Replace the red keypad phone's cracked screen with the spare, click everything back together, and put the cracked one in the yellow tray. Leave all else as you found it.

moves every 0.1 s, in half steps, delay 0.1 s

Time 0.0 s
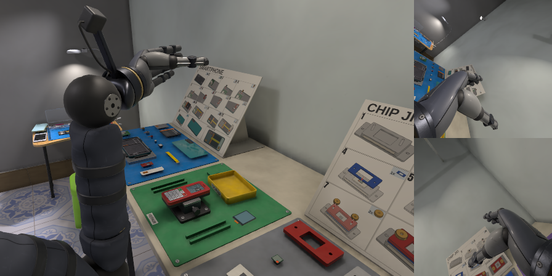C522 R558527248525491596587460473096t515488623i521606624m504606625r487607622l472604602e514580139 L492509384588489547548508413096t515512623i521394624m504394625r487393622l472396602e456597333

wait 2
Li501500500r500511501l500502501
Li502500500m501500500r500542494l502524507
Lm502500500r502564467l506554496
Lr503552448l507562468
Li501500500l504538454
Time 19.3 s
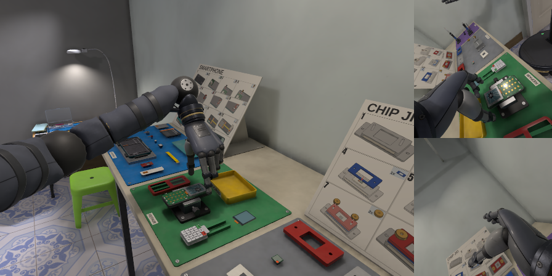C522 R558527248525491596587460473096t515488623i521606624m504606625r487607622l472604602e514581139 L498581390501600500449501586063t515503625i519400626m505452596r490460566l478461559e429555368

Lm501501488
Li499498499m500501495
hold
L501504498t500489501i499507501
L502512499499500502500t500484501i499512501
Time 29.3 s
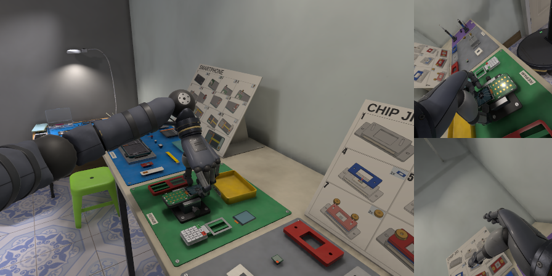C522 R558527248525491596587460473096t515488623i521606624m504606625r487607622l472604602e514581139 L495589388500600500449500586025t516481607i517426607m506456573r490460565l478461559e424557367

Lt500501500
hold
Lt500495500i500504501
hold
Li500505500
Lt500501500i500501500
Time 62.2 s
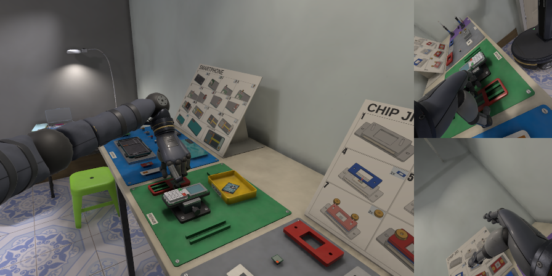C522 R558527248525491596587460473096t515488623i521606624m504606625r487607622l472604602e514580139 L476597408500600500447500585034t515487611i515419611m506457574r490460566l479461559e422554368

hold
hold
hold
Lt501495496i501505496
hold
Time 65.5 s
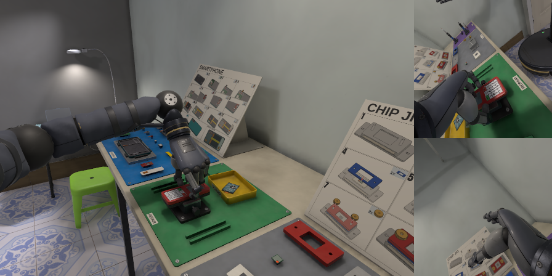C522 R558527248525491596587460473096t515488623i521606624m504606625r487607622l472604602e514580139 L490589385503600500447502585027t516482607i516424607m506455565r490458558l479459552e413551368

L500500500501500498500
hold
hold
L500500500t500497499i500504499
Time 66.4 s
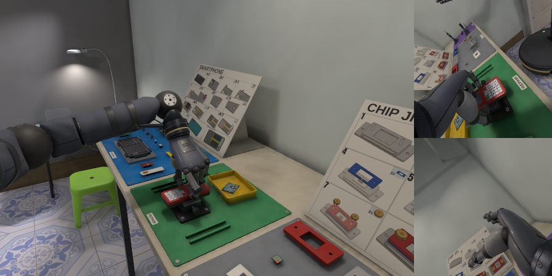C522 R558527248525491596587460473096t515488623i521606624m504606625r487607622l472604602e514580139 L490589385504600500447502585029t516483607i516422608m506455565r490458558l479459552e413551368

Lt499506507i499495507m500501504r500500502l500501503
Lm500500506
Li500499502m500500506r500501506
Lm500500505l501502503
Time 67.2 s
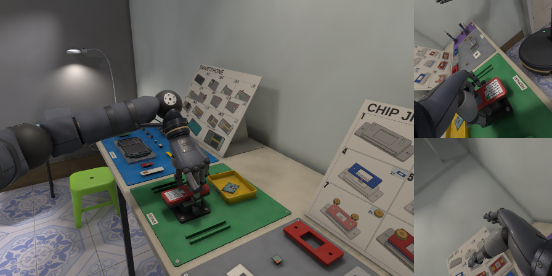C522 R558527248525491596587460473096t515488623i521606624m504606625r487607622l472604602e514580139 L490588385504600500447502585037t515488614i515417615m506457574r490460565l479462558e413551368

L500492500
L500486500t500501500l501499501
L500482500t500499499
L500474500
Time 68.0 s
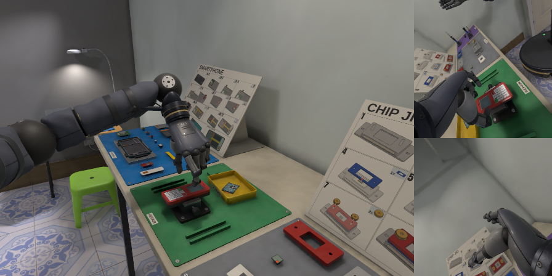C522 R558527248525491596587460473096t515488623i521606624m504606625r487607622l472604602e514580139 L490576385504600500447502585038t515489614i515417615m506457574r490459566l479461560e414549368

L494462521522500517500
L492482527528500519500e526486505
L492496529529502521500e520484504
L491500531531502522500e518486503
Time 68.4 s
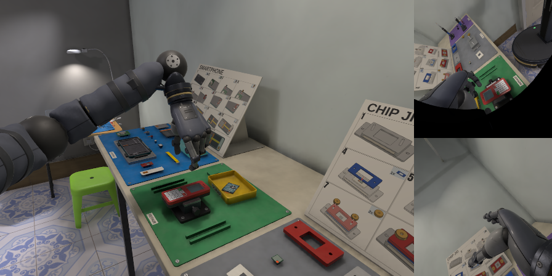C522 R558527248525491596587460473096t515488623i521606624m504606625r487607622l472604602e514580139 L488569392490598520449478583038t515489614i515417615m506457574r490459566l479461560e421546369

L492500529530500519500e514490502
L493500523525500516500e510492501
L494502519519502514500e508492500
L497500512512502508500
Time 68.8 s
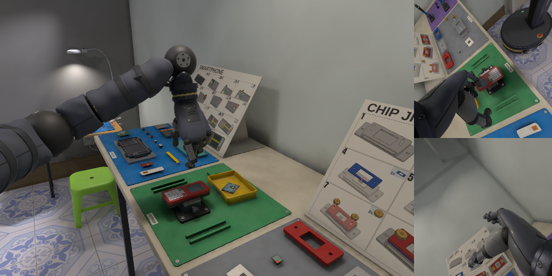C522 R558527248525491596587459473096t515488623i521606624m504606625r487607622l472604602e514580139 L486569398478590537454457577038t515489614i515417615m506457574r490459566l479461560e424544370

hold
hold
hold
Lt505498501i500497501m500500501
Lt528484503i501485502m499497517r500501507l500500501
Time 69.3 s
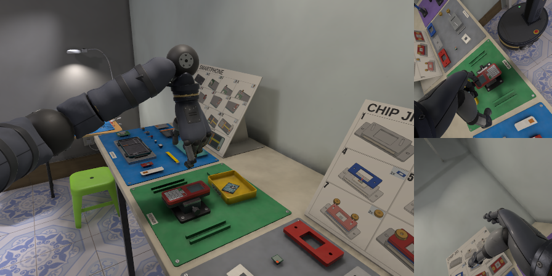C522 R558527248525491596587460473096t515488623i521606624m504606625r487607622l472604602e514580139 L486569398477589539455454577038t515489614i515417615m506457574r490459566l479461560e424544370

Lt549463495i504462497m497472545r499493532l499500514
Lt551443479i508449486m497421544r494453553l492480540
Lt528433464i508457480m499400515r493408533l482438538
Lt495438462i508478485m501417483r494408502l480422514
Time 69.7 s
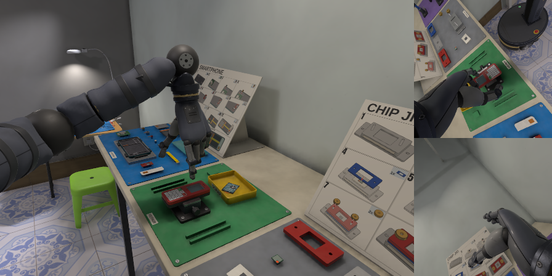C522 R558527248525491596587460473096t515488623i521606624m504606625r487607622l472604602e514580139 L486569398477589539454455577043t571447605i520370609m503408626r488437613l477454589e424544370

Lt485462475i505493492l484439489
Lt488485492i503500499m501490490l494475485
Lt493502506i502507507m500524516r501506504l498496495
Lt492512515i502517515m500581518r503554518l504522512
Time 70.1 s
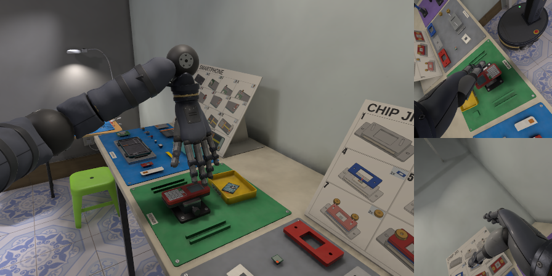C522 R558527248525491596587460473096t515488623i521606624m504606625r487607622l472604602e514580139 L486569398477589539454455577030t562398574i527358598m505349605r483361603l457382590e424544370

Lt483518518i502523518m501606479r506595492l514564507
Lt476518514i501524516m501581442r506587452l520577474
Lt478512508r503548443l515555453
Lt489506502i500508504l508518459
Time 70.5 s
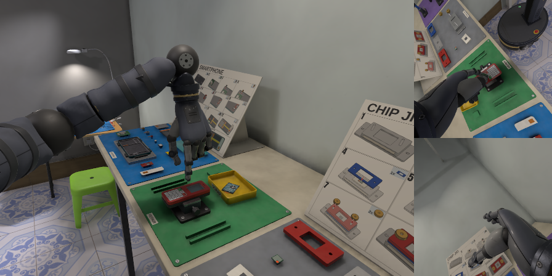C522 R558527248525491596587460473096t515488623i521606624m504606625r487607622l472604602e514580139 L486569398477589539454455577000t540417594i529384619m505460579r489461583l473458585e424544370

Lt496502500i500504502m500499493r501500490l503501485
Lt500502499m500500497r500499494l501499495
L500504500
L498510499r500499497
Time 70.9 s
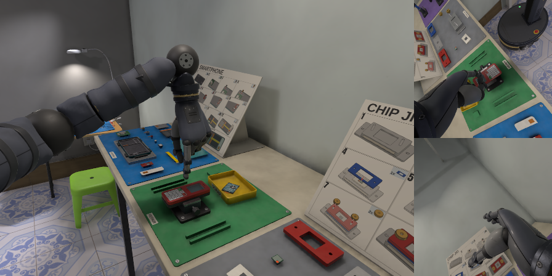C522 R558527248525491596587460473096t515488623i521606624m504606625r487607622l472604602e514580139 L486569398477589539454455577000t533421594i529390622m505460564r490463560l478463555e424544370

L498520499499498502500r500499498
L500528500
L500530500
L500524500
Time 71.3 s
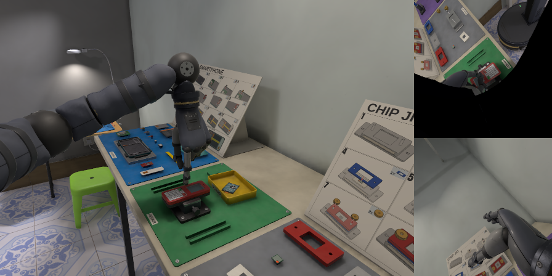C522 R558527248525491596587460473096t515488623i521606624m504606625r487607622l472604602e514580139 L485574398476589539454454576000t533422594i529390622m505460564r490462559l478463555e422545370

L500518500
L499518502
L497520503
L496526505i500499499
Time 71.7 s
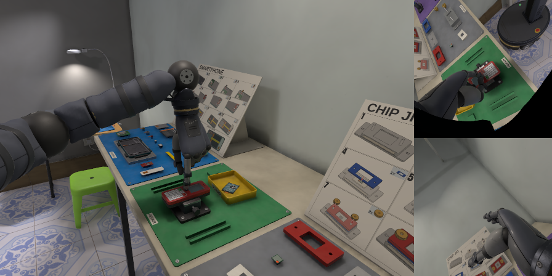C522 R558527248525490596587459473096t515488623i521606624m504606625r487607622l472604602e514580139 L485577398477589538454455576000t533422594i528391622m505460564r490462559l478463555e421545369

L495532509
L494540513
L495546515i502498499
L495550515
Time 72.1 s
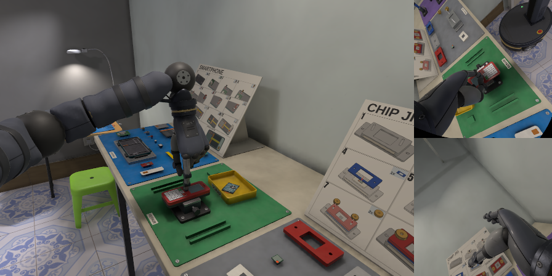C522 R558527247525490596587459473096t515488623i521606624m504606625r487607622l472604602e514580139 L485578398479591536453459578000t533422594i527391621m505460564r490462559l478463555e420545369

L495552515
L495552515i503498500
Li503497500
hold
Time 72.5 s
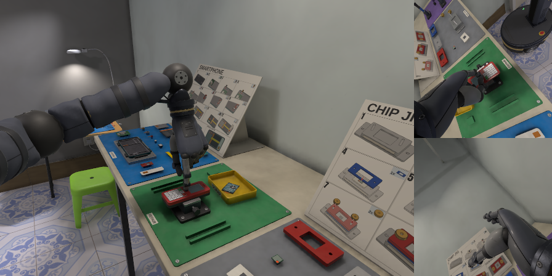C522 R558527246525490596587459473096t515488623i521606624m504606625r487607622l472604602e514580139 L485579399481593533452462579000t533422594i528391620m505460564r490462559l478463555e420545369

L499540510i503498500
L503522505i504499501
L504500499i504500501
L503476497i503499500
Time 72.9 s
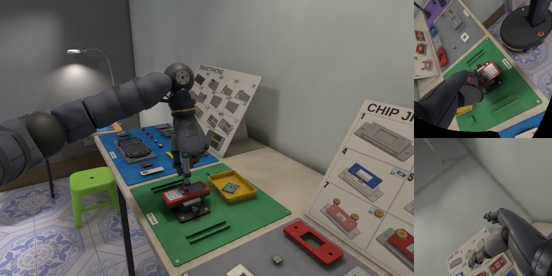C522 R558527247525490596587460473096t515488623i521606624m504606625r487607622l472604602e514581139 L485578399480592534452461579000t533422594i529391622m505460564r490462559l478463555e420546369

L502458494i502498499
L502448494i499499499
L501464496i498500500
L500486500
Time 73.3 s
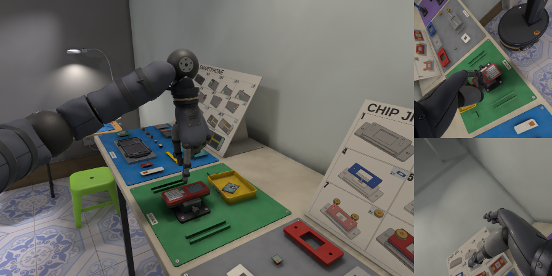C522 R558527248525490596587460473096t515488623i521606624m504606625r487607622l472604602e514580139 L485570398477589538454455577000t533422594i531390621m505460564r490462559l478463555e424545370

hold
hold
hold
L500490500499500496500
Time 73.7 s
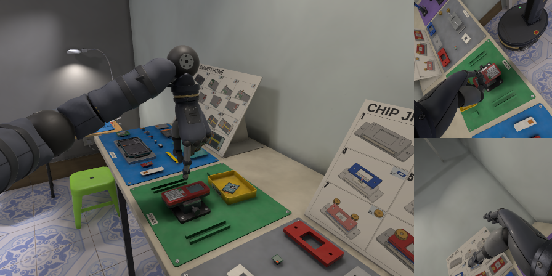C522 R558527248525491596587459473096t515488623i521606624m504606625r487607622l472604602e514580139 L485569398476589539454454576000t533422594i529390622m505460564r490462559l478463555e424545370

R500500500 L498476499498502491500
L493458496497504482500
L488444490497504476500
L483440480496506472500
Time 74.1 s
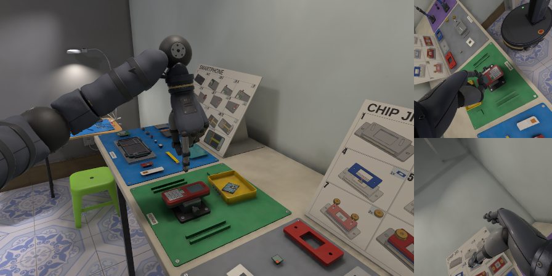C522 R558527248525491596588460473096t515488623i521606624m504606625r487607622l472604602e514580139 L485562398486591538452460578000t533422594i529390622m505460564r490462559l478463555e422543370

L479442473494506469500
L477448466494506469500
L476456462494506469500e401424475
L480468469494504477500e424440474
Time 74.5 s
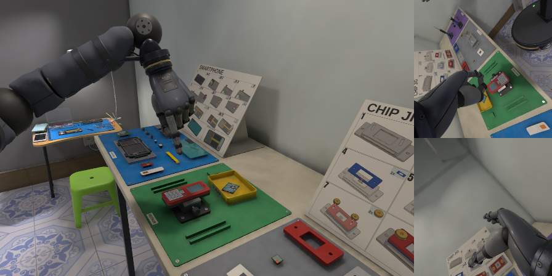C522 R558527248525491596587459473096t515488623i521606624m504606625r487607622l472604602e514580139 L481549390511593535448476582000t533422594i529390622m505460564r490462559l478463555e401529366

L487480481496502484500e454462480
L496492493e478482489
Le493492496
hold
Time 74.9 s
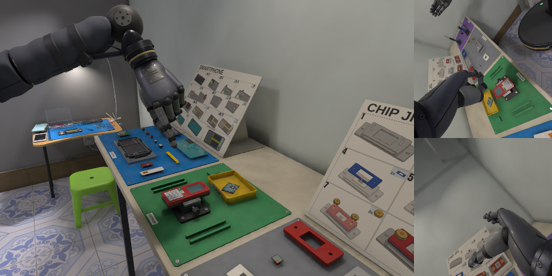C522 R558527248525491596587460473096t515488623i521606624m504606625r487607622l472604602e514580139 L479546387518593533447481583000t533422594i529390622m505460564r490462559l478463555e395524364

hold
hold
hold
hold
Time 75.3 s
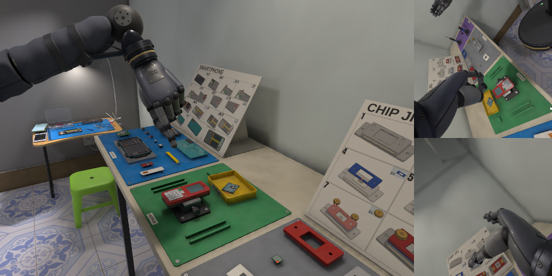C522 R558527248525491596587460473096t515488623i521606624m504606625r487607622l472604602e514580139 L479546387518593533447481582000t533422594i529390622m505460564r490462559l478463555e395524363

hold
hold
hold
hold
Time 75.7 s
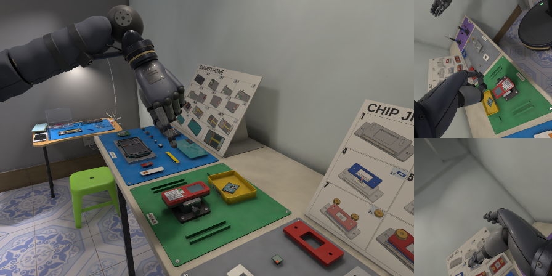C522 R558527248525491596587460473096t515488623i521606624m504606625r487607622l472604602e514580139 L479546387518593533447481582000t533422594i529390622m505460564r490462559l478463555e395524363

done
